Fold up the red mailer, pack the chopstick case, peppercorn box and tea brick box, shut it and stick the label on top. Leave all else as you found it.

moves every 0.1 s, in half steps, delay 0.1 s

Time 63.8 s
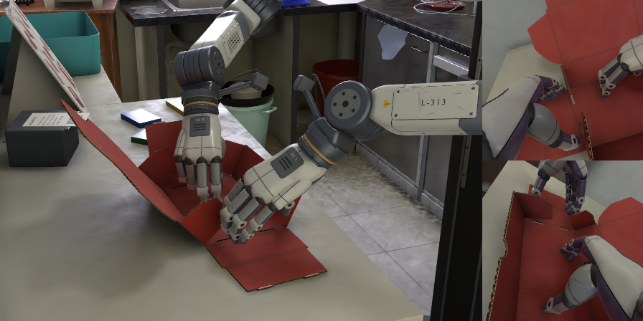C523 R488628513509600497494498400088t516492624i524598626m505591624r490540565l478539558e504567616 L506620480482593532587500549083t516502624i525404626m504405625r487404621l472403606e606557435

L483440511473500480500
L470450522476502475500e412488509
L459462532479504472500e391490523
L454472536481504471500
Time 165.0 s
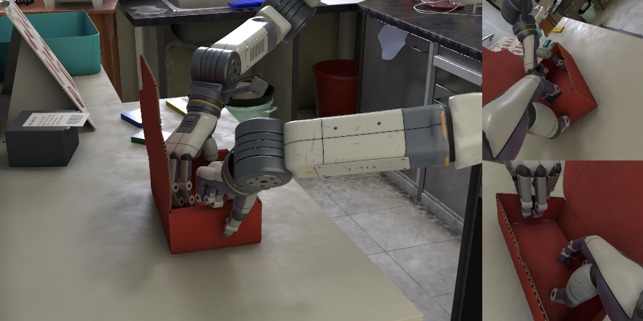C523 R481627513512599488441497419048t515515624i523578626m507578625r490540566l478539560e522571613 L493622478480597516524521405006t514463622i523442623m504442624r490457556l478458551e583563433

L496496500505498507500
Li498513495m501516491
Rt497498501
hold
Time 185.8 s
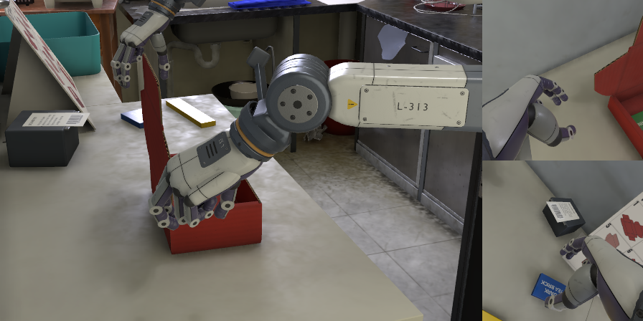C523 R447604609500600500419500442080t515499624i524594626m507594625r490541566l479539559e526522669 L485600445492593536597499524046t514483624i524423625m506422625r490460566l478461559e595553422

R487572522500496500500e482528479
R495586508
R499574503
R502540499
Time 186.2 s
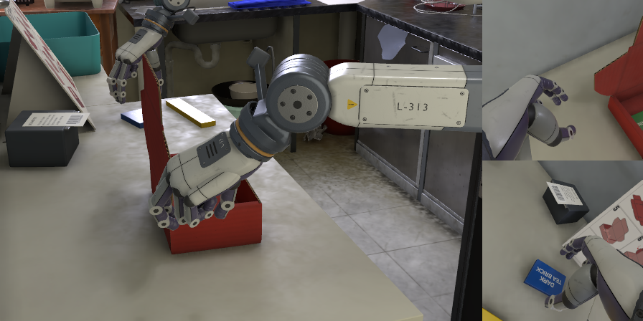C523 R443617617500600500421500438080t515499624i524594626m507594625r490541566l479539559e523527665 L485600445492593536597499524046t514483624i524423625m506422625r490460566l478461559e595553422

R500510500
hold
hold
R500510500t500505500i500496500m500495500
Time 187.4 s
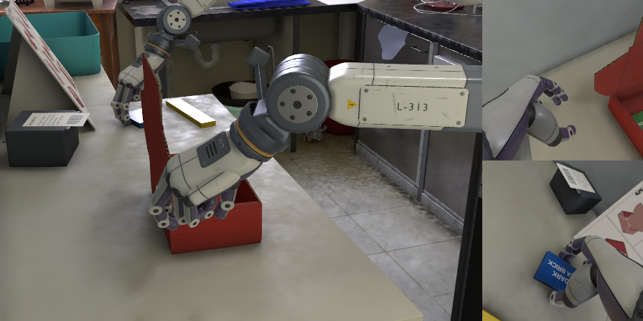C523 R443628617500600500421500439061t515510624i524586626m507585625r490540566l479539559e522534661 L485600445492593536597499524046t514483624i524423625m506422625r490460566l479461559e594553422

Rt500504500i500495500m500495500
Rt500504500m500495500
Rt500504500i500496500
Rt500504500i500495500m500495500
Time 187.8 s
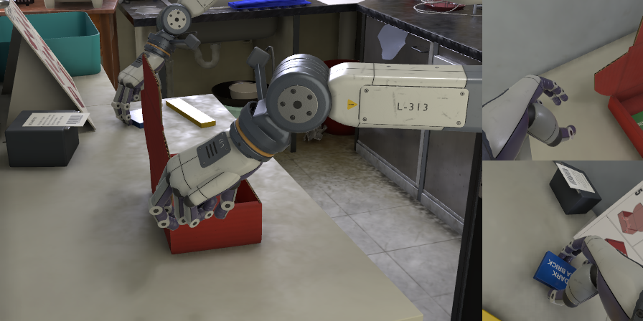C523 R443628617500600500421500439054t515512625i524582626m507581625r490540566l479539559e522534662 L485600445492593536597499524046t514483624i524423625m506422625r490460566l478461559e595553422

Rt500499500i500495500m499500500
Rt500501500i500500499m500499500
Rt500508499i500498499m500497499r500500498l500500499
Rt501516498i500496499m500493498r500500497l500500497
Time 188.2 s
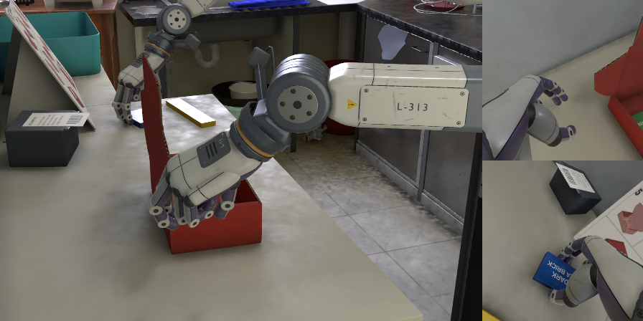C523 R443628617500600500421500439053t515511625i524579626m506580625r490540566l479539559e522534662 L485600445492593536597499524046t514483624i524423625m506422625r490460566l478461559e595553422

Rt501519497i499492500m500492498l501500497
Rr500500497
R500474500t501518497i499491499m500490498r500500497l501501498
R503430503l500500498
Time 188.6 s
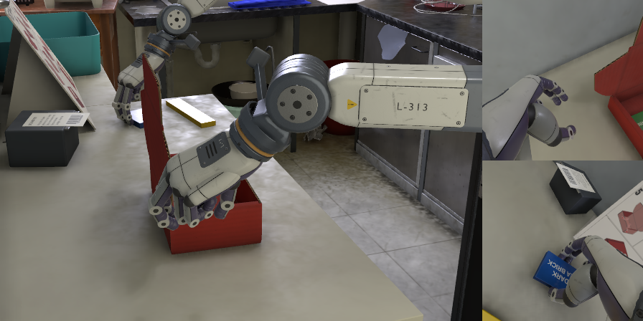C523 R443628617500600500421500439050t515514624i524580625m507580625r490540563l479539556e522534662 L485600445492593536597499524046t514483624i524423625m506422625r490460566l478461559e594553422

R508400499r500500497l500500498
R516398486500502500500r500500497l500500498
R528424460500506500500
R539456428500510500500r500501497l500501498
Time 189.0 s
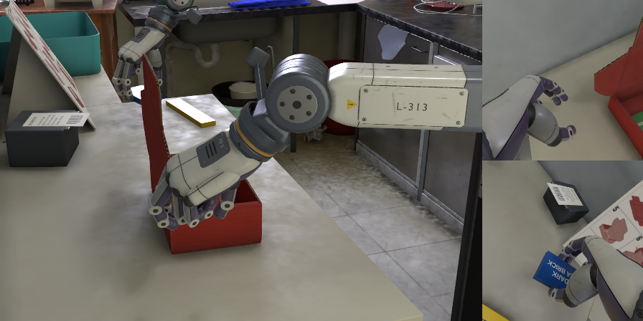C523 R445612616500600500421500439050t515514624i524579625m507579625r490540560l479539554e525525668 L485600445492593536597499524046t514483624i524423625m506422625r490460566l478461559e594553422

R547480403499514498500
R550490394499516498500e487512488
R552492393500516500500
R553492391500516500500r499501499l500501499
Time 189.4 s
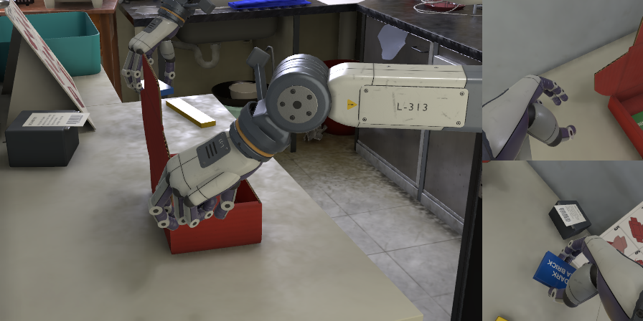C523 R454606599500600500416500446050t515514624i524579625m507579625r490541557l479540552e526524668 L485600445492593536597499524046t514483624i524423625m506422625r490460566l479461559e595553422

R554492393500516500500
R552494393500516500500
R551494391500516500500r500502499
R551494391500516500500e459550436
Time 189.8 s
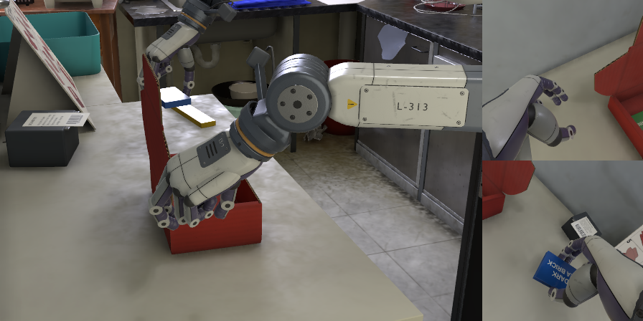C523 R465604578500600500410500456050t515514624i524579625m507579625r490542556l478541551e521532661 L485600445492593536597499524046t514483624i524423625m506422625r490460566l479461559e594553422

R549496390500516500500e457552424
R542498388500514500500e457554413
R535502387500512500500e461556401
R526504386500510500500e464552392
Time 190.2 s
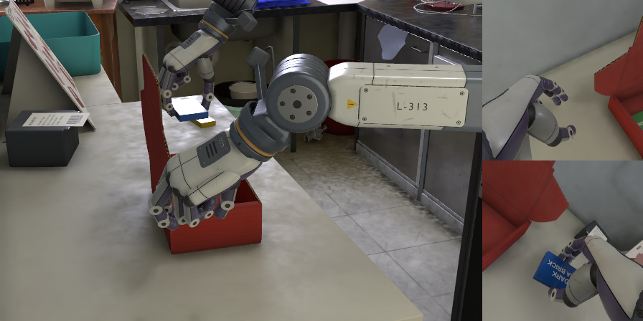C523 R475603556500600500406500466050t515514624i524579625m507579625r490543556l478541551e513542646 L485600445492593536597499524046t514483624i524423625m506422625r490460566l478461559e594553422

R521508383500508500500e468546384
R517510380500508500500e474540379
R515510379500508500500e482534377
R516510381500508500500e490528376
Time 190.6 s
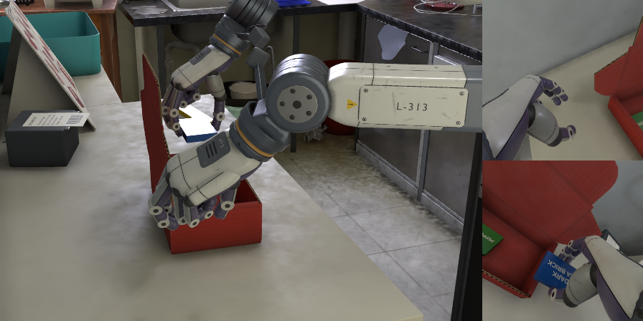C523 R480605533500600500404500472050t515514624i524579625m507579625r490543556l478541551e507552624 L485600445492593536597499524046t514483624i524423625m506422625r490460566l479461559e594553422

R512508406
R507502450
hold
hold
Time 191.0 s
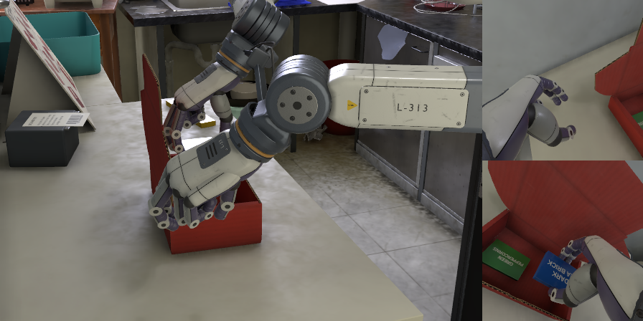C523 R482606514500600500403500476050t515514624i524579625m507579625r490543556l478541551e506556605 L485601445492593536597499524046t514483624i524423625m506422625r490460566l478461559e594553422

hold
R496532501
R493562498
R494578500
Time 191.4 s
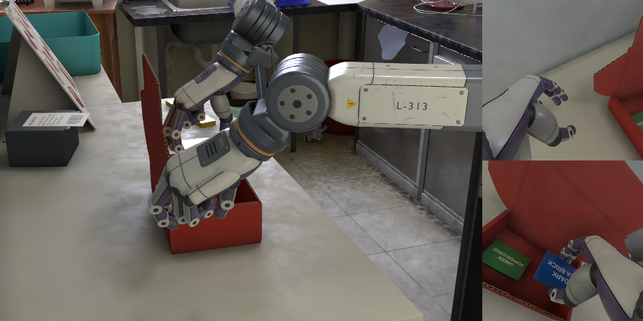C523 R482608515500600500403500476050t515514624i524579625m507579625r490543556l478541551e506557605 L485600445492593536597499524046t514483624i524423625m506422625r490460566l479461559e594553422

R496568500e514518493
R498558501
R500544500
R500534500
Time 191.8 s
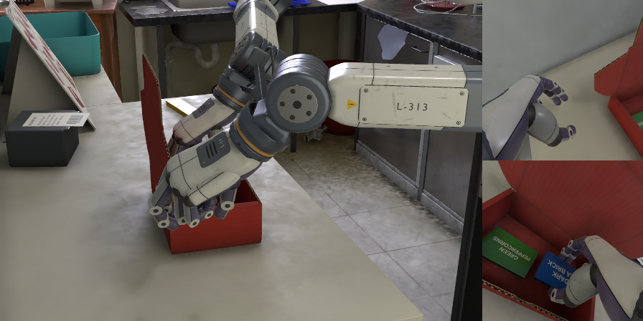C523 R481622515500600500403500476050t515514624i524579625m507579625r490543556l478541551e510561604 L485600445492593536597499524046t514483624i524423625m506422625r490460566l479461559e595553422

R500524500
R500514500
hold
hold
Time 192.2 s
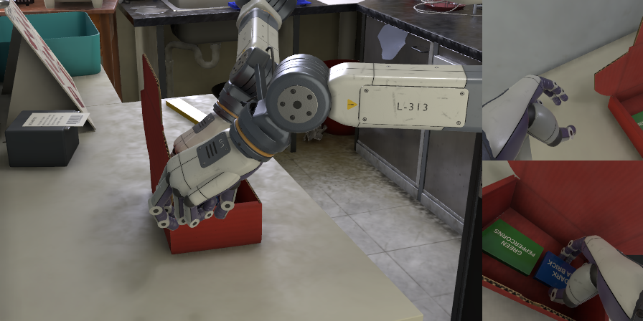C523 R481627515500600500403500476050t515514624i524579625m507579625r490543556l478541551e511563603 L485600445492593536597499524046t514483624i524423625m506422625r490460566l479461559e595553422

Rt500514499i500494500m499493499
Rt500505500i500498500m500498500
R500500500t500499500i500501500m500501500
Rt500497500i500503500m500503500
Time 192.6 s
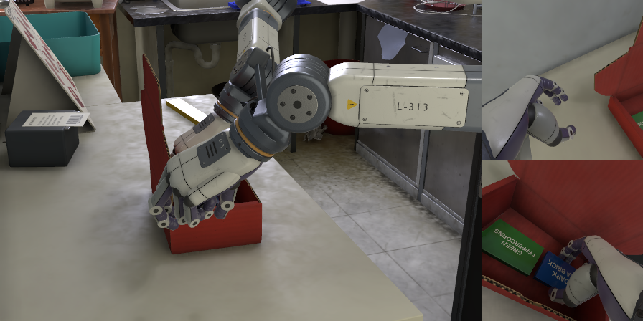C523 R481627514500600500403500476051t515514624i524580625m506580625r490543556l478541551e511563603 L485600445492593536597499524046t514483624i524423625m506422625r490460566l479461559e595553422

Rt500496500i500504500m500504500
R500500500
hold
Rm500502500
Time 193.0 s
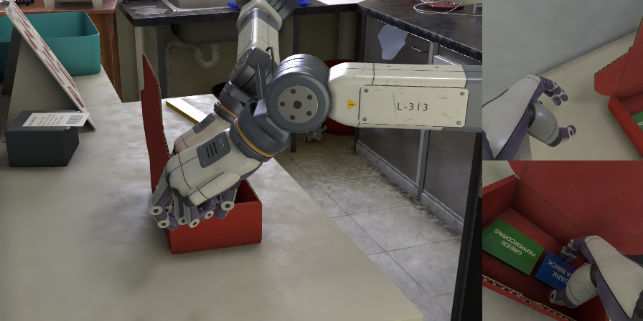C523 R481627515500600500403500476058t515510624i524583625m506583625r490543556l478541551e511563603 L485600445492593536597499524046t514483624i524423625m506422625r490460566l478461559e595553422

Rm500501500
R500498500
hold
Rr500498502l500499501
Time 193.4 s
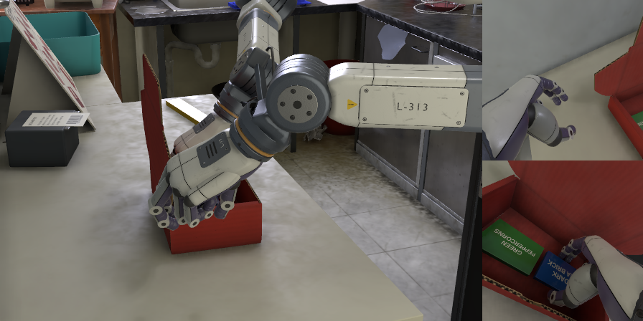C523 R481627515500600500403500476060t515509624i524584625m507584625r490543556l478541551e511563603 L485600445492593536597499524046t514483624i524423625m506422625r490460566l478461559e595553422

R500490500r500497504l500499503
R500450500r500498507l501497504
R501408502l501499506e473468512
R505392513r500500503l500500504e470462522
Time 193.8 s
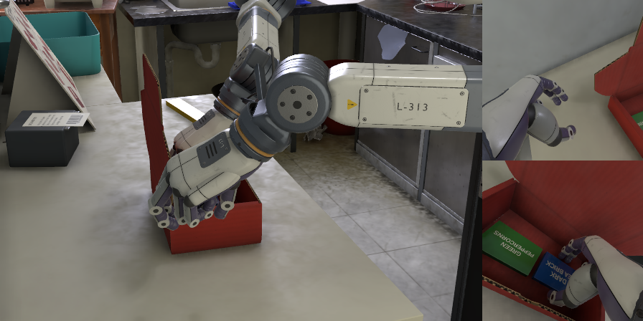C523 R481624515500600500403500476060t515509624i524584625m507584625r490541560l478540554e511562604 L485600445492593536597499524046t514483624i524423625m506422625r490460566l479461559e595553422

R507404530r500500502l500500502e476464534
R500440564502498499500r500500502l500500502e488472566
R491470595500496500500e500472598
R486492618501494497500r500500502
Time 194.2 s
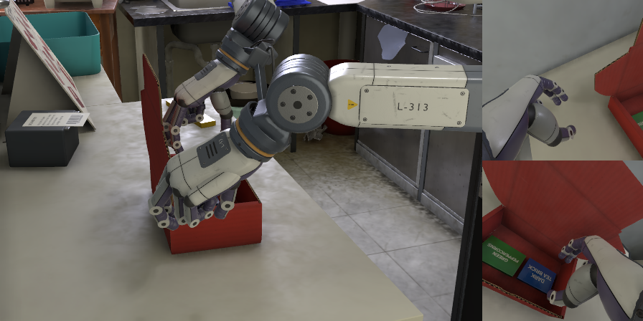C523 R482605521499600500403499475060t515509624i524584625m507584625r490541564l478539558e506555611 L485600445492593536597499524046t514483624i524423625m506422625r490460566l479461559e595552422

R483494621499494498500l501500501
R483494621500494500500
R485494621500494500500e534452615
R487496620502494499500e539444611
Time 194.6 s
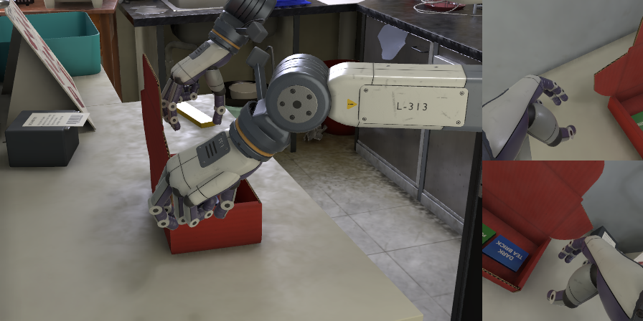C523 R478603544500600500404499471060t515509624i524584625m507584625r490541566l479539559e510549635 L485600445492593536597499524046t514483624i524423625m506422625r490460566l478461559e595553422

R490498621500492500500e548438606
R490500621500490500500
R490502621499490498500
R490500621500490500500
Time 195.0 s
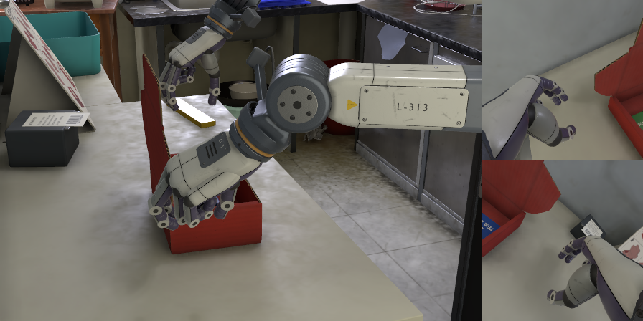C523 R475603569499600500406499466060t515509624i524584625m507584625r490541566l479539559e519537657 L485600445492593536597499524046t514483624i524423625m506422625r490460566l478461559e595553422

R490500621500490500500
R491500619500490500500
R491500621500490500500
R491500621500490500500
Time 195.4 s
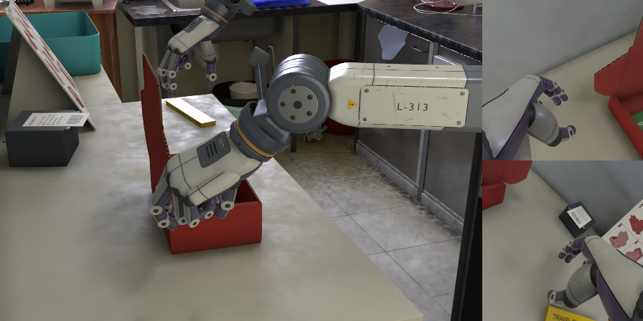C523 R473603593500600500409500459060t515509624i524584625m507584625r490541566l479539559e531524672 L485600445492593536597499524046t514483624i524423625m506422625r490460566l479461559e595553422

R489502619500490500500
R490508612500490500500
R491518602500492500500
R494538575500494500500
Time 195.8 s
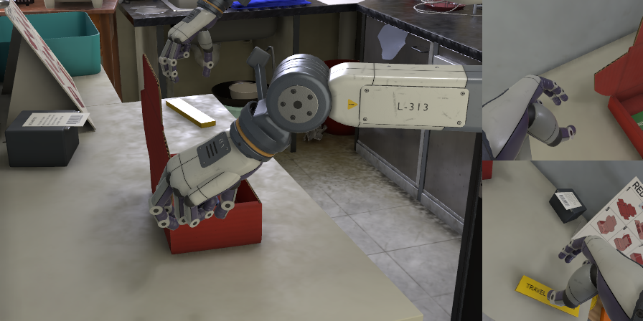C523 R471603617499600500412499453060t515509624i524584625m507584625r490541566l479539559e542513679 L485600445492593536597499524046t514483624i524423625m506422625r490460566l479461559e595553422

R495562549
R497582520
R500588506
R500560500
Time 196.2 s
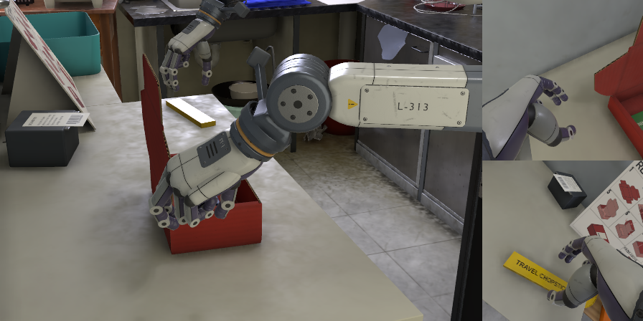C523 R470612627500600500413499450060t515509624i524584625m507584625r490541566l479539559e542515678 L485600445492593536597499524046t514483624i524423625m506422625r490460566l478461559e595553422

R500524500
hold
hold
hold
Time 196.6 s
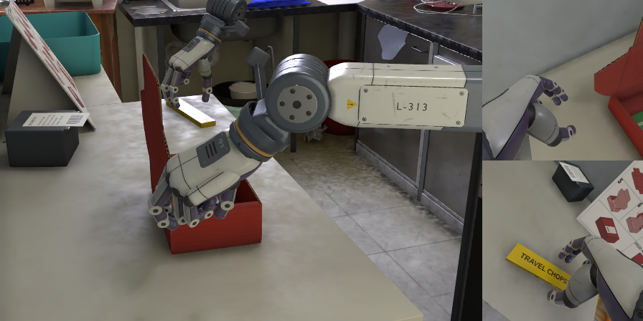C523 R470622628500600500413499450060t515509624i524584625m507584625r490541566l479539559e539519677 L485600445492593536597499524046t514483624i524423625m506422625r490460566l478461559e594553422

hold
R500512500t500505500i500495500m500495500
R500522500
R499530498t500505500i500495500m500495500
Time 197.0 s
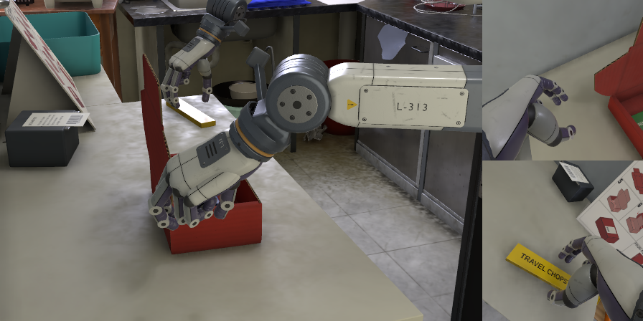C523 R470623628499600500413499451059t515510624i524583625m507584625r490541566l479539559e539520677 L485600445492593536597499524046t514483624i524423625m506422625r490460566l478461559e594553422

R500528500t500504500i500496500m500495500
R499518498499500498500t500502500i500499500m500499500
Rt500512499i499494500m500494499r500500499l500500499
Rt500504500i500498500m500498500r500499500l499500500
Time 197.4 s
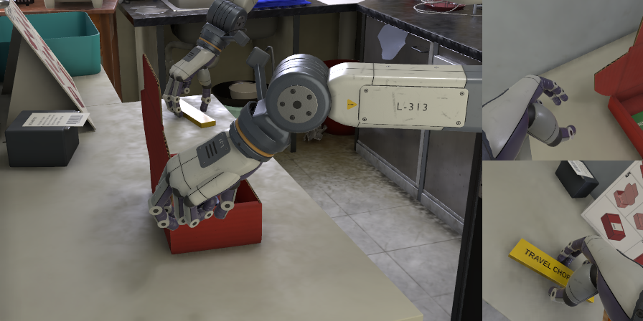C523 R470628627500600500413500450048t515515624i524578625m506578625r490541566l479539559e538523675 L485600445492593536597499524046t514483624i524423625m506422625r490460566l479461559e594553422

Rt500509499i500494500m500494499r500500498l500500498
Rt500496500i500502500m500502500r500500501l500500501
Ri500502500
Rt500502501i500495500m500496501
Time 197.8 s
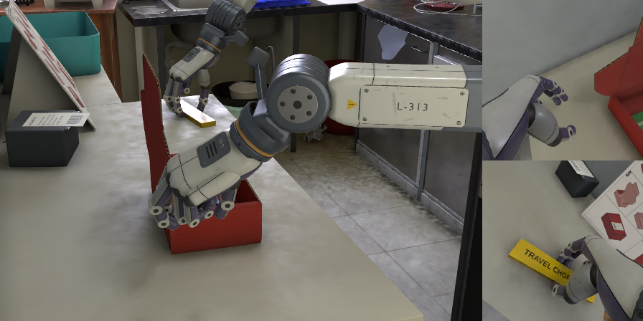C523 R470628627500600500413500451036t515523624i524573625m506573625r490540565l479539558e538523675 L485600445492593536597499524046t514483624i524423625m506422625r490460566l479461559e595553422

Rt500504500i500495500m500496500
Ri500495500m500495500
Rt500501500i500499500m500495500
Rt500503500i500498500m500499500
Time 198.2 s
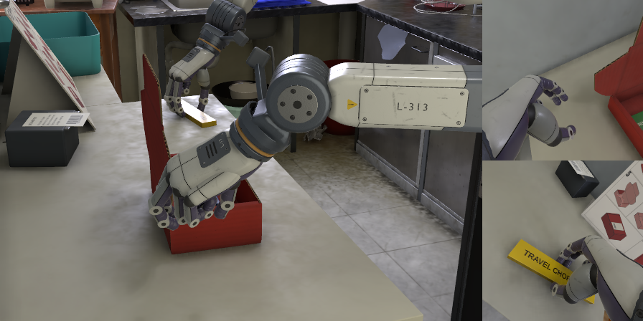C523 R470628627500600500413500451034t515522625i524571626m506572625r490540566l478539560e538523675 L485600445492593536597499524046t514483624i524423625m506422625r490460566l478461559e595553422

Rt500510498i500495499m500497499r500500498l501500498
Rt501517496i499492498m500495498r500500497l501500497
Rt501518495i499492498m499493497
R500492500t502518496i499490498m499491497r500500497l501500497
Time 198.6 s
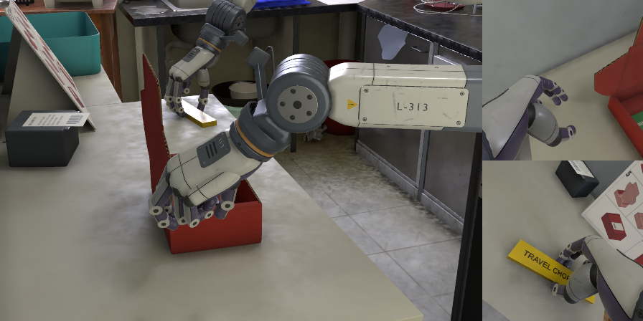C523 R470628627500600500413500451032t515524624i524570625m507571625r490540565l479539558e538523675 L485600445492593536597499524046t514483624i524423625m506422625r490460566l478461559e595553422

R503454501r500500497
R504410500l501500498
R507394491501502502500r500500497l500500498
R512410470500502500500
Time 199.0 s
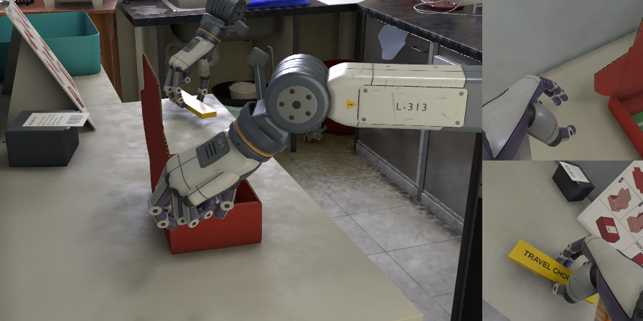C523 R470622628500600500413500451031t515524624i524570626m506570625r490540561l479539556e540517678 L484600445492593536597499524046t514483624i524423625m506422625r490460566l478461559e595553422

R510442434502506499500r500501497l500500498
R507470404499508498500
R508488384500508500500e457536477
R509492381500508500500r499501498l500501499
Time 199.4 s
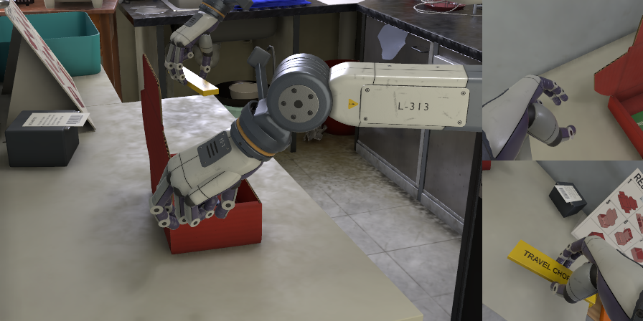C523 R472606616500600500411500454031t515524624i524570626m506570625r490541558l479539553e541514678 L485600445492593536597499524046t514483624i524423625m506422625r490460566l479461559e595553422

R510492377500510500500
R510494379500510500500
R510494379500510500500r500501499l500501499
R509492379500510500500
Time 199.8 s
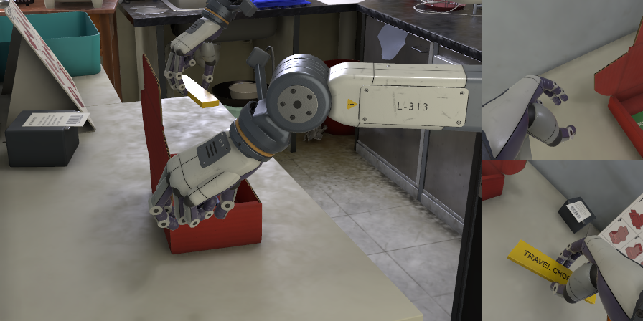C523 R474605595500600500409500459031t515524624i524570626m506570625r490542557l479540552e531525671 L485600445492593536597499524046t514483624i524423625m506422625r490460566l479461559e594552422

R510492377500508500500e435564424
R510494377500508500500e436562413
R510496379500508500500e439560405
R513498380500508500500e447558396
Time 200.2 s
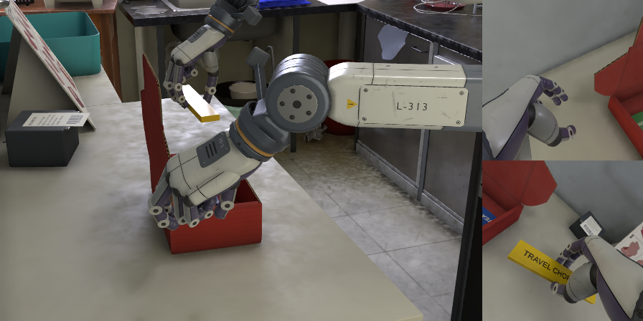C523 R477603568500600500406500466031t515524624i524570626m506570625r490542556l478541551e519538656 L485600445492593536597499524046t514483624i524423625m506422625r490460566l479461559e594552422

R513500380500506500500e453554390
R513504380500506500500e459548385
R515506379e467542382
R515506379501504502500e474536379
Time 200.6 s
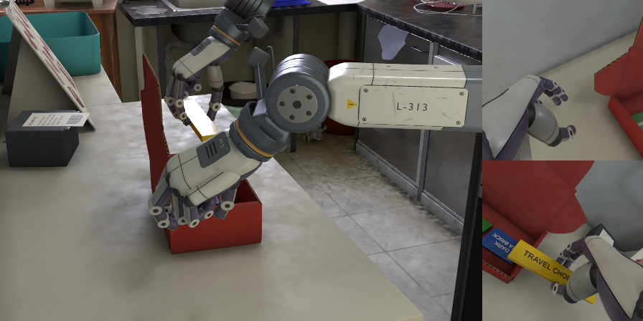C523 R479604544501600500404501471031t515524624i524570626m506570625r490542556l478541551e509549635 L485600445492593536597499524046t514483624i524423625m506422625r490460566l479461559e594553422

R515508379501504502500e485532378
R515508379500506500500e490526376
R517508379e496520375
R516508387500504500500e504514385
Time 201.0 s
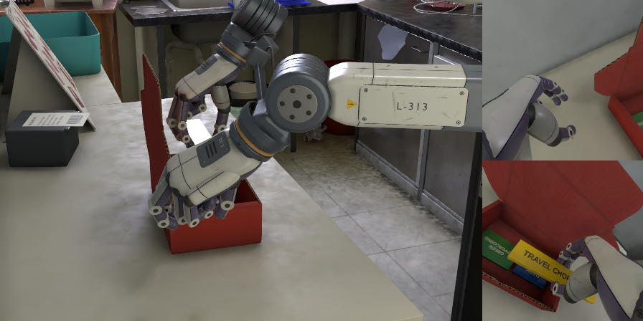C523 R483605519500600500404501474031t515524624i524570626m506570625r490542556l478541551e506555610 L485600445492593536597499524046t514483624i524423625m506422625r490460566l478461559e594552422

R511504426e506506425
hold
hold
R500500504498500501500
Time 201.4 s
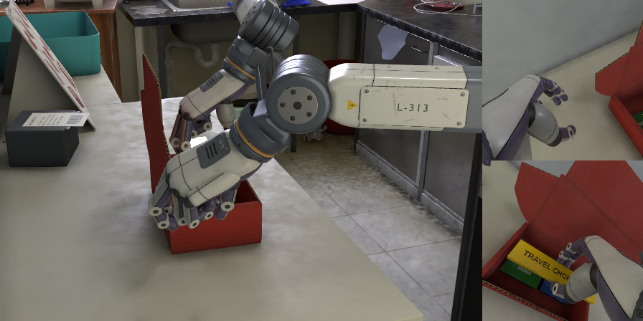C523 R485606503501600501403501475031t515524624i524570626m506570625r490542556l478541551e507557594 L485600445492593536597499524046t514483624i524423625m506422625r490460566l478461559e594552422

hold
R497518499
R493552498
R493574498
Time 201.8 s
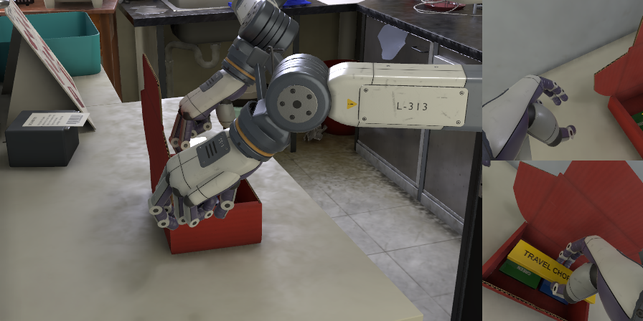C523 R485607504500600500403500475031t515524624i524570626m506570625r490542556l478541551e507557594 L485600445492593536597499524046t514483624i524423625m506422625r490460566l479461559e595552422

R496574500
R497556499499500503500e513514495
R500542500e508508497
R500524500
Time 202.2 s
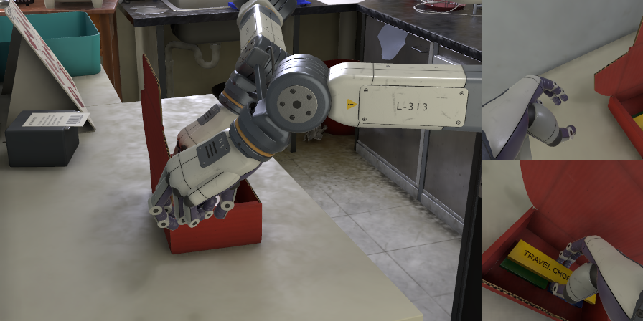C523 R484621504500600500403500475031t515524624i524570626m506570625r490542556l478541551e511562593 L485600445492593536597499524046t514483624i524423625m506422625r490460566l478461559e595552422

hold
hold
hold
Rt501509498i499495499m500496499 L485498535501498502500
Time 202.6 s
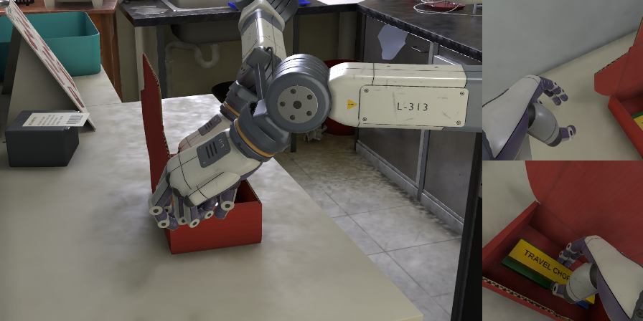C523 R484624504499600500403499475031t515524624i524570626m506570625r490542556l478541551e511562593 L485600445492593536597499524046t514483624i524423625m506422625r490460566l478461559e595552422

Rt499500500i500499500m500499500 L474498563
Rt500498500i500502500m500502500 L478498555
R499498503t500496500i500504500m500504500 L489498523
R501480502501488502500t500493500i500508500m500508500r500499502l500499502
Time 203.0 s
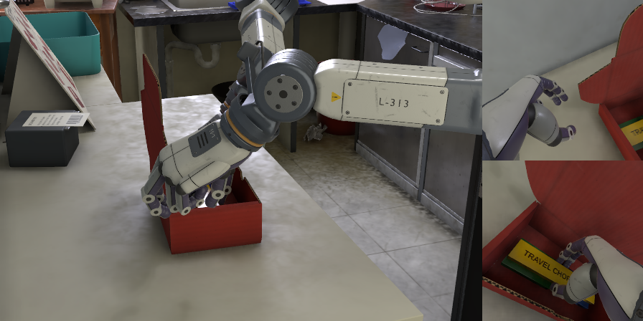C523 R484624504499600500403499475034t515522625i524570626m506571625r490542556l478541551e511562593 L481600454491593536597500525046t514483624i524423625m506422625r490460566l479461559e591556425

R501460502503474503500m500506500r500497503l501498503
R500466506505458507500t500496500i500504500m500503500r500499506l501499505
R499484509506446511500t500499500r500499504
R502498510504438511500i500499500r500500503l500500502e474468546
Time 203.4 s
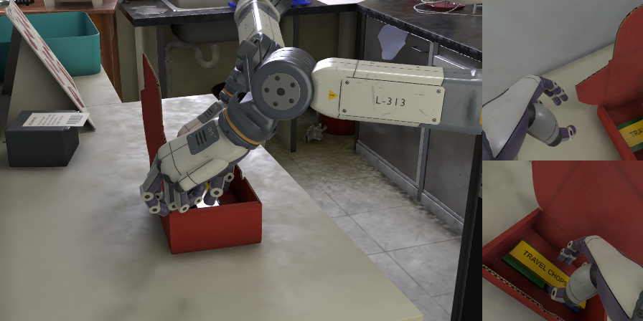C523 R484619504497600501408497460047t515516625i524578626m506578625r490540560l479539554e508559597 L481600454490593536597500525046t514483624i524423625m506422625r490460566l479461559e590556425

R501498508504438511500t500501500r500500502l500500502e473462542
R502500510506438511500r500500502e474460539
R502500510506436511500r500500502l500500502e476458534 L500500500
R500502511506436511500r500500502l500500502e474454529
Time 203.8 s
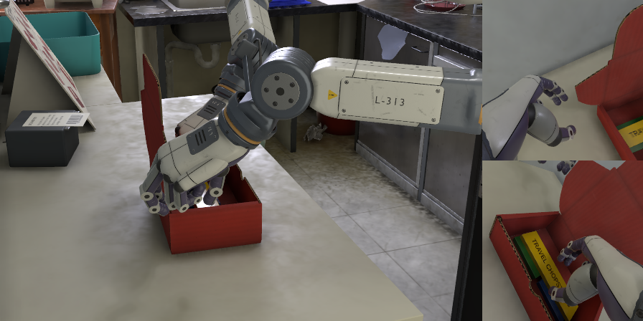C523 R484618506488599502434493425046t515516625i524577626m506578625r490540563l479539557e503552605 L481600454491593536597500525046t514483624i524423625m506422625r490460566l479461559e590556425

R500502511504436511500r500500502e472448523
R502502510504438511500
R500502513506440511500
R502504510505444509500
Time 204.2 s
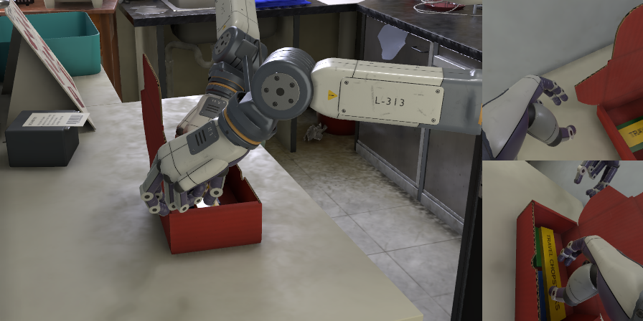C523 R484618508479598498473492404046t515516625i524577626m506578625r490540565l478539559e498542609 L481600454491593536597500525046t514483624i524423625m506422625r490460566l479461559e590556425

R499508509505452507500
R500518504502468506500
R499526503501486502500
R501522502500496500500
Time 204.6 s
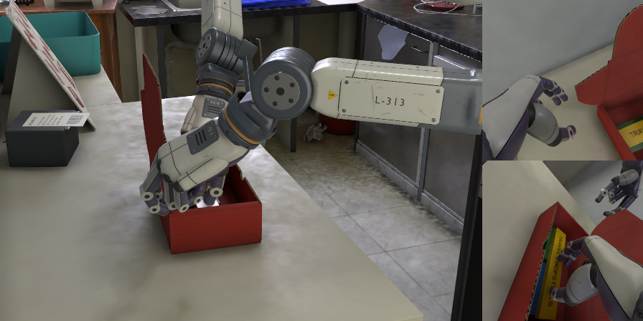C523 R483620510474596494506495400046t515516625i524577626m506578625r490540566l478539559e493532607 L481600454491593536597500525046t514483624i524423625m506422625r490460566l479461559e590556425

hold
Rt502501500
Rt503501500
hold
